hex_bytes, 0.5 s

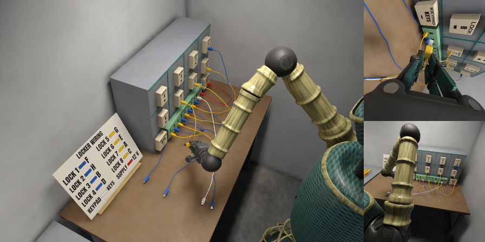R 63 1087 919, -25 51 82, 0 -85 53, 14. Base. Camera 1265, 0 71 71, 100 0 0

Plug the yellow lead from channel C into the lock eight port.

84F98F9A94D84AC878FFF800800800
